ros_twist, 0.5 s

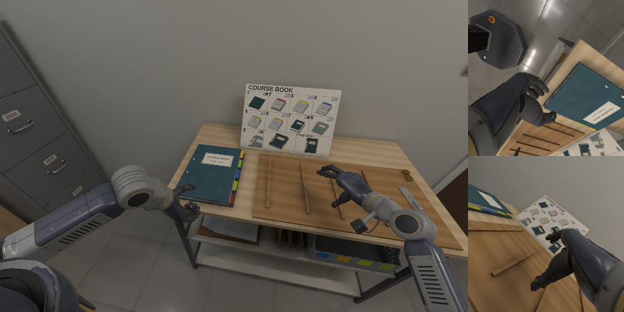R 572 -219 92, 50 28 -82, 71 41 57, 96, tips 15 -12 123, 23 106 124, 6 106 125, -10 40 67, -21 39 59. L 445 218 102, 83 -34 -43, 43 -9 90, 47, tips 15 -16 124, 21 -78 125, 4 -78 125, -13 -78 122, -28 -80 109. Base. Camera 114 18 595, 73 14 -66, 19 -98 0

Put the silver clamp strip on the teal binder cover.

right_twist: {linear: {x: 0.001, y: 0.000, z: 0.000}, angular: {x: 0.00, y: 0.00, z: 0.00}}
right_gripper: {position: 0.096}
right_thumb: {thumb_x: 0.000, thumb_y: 0.000, thumb_z: 0.000}
right_index: {index_x: 0.000, index_y: 0.000, index_z: 0.000}
right_middle: {middle_x: 0.000, middle_y: 0.000, middle_z: 0.000}
right_ring: {ring_x: 0.000, ring_y: 0.000, ring_z: 0.000}
right_little: {little_x: 0.000, little_y: 0.000, little_z: 0.000}
left_twist: {linear: {x: 0.000, y: 0.000, z: 0.000}, angular: {x: 0.00, y: 0.00, z: 0.00}}
left_gripper: {position: 0.047}
left_thumb: {thumb_x: 0.000, thumb_y: 0.000, thumb_z: 0.000}
left_index: {index_x: 0.000, index_y: 0.000, index_z: 0.000}
left_middle: {middle_x: 0.000, middle_y: 0.000, middle_z: 0.000}
left_ring: {ring_x: 0.000, ring_y: 0.000, ring_z: 0.000}
left_little: {little_x: 0.000, little_y: 0.000, little_z: 0.000}
cmd_vel: {linear: {x: 0.030, y: -0.275}, angular: {z: -0.004}}
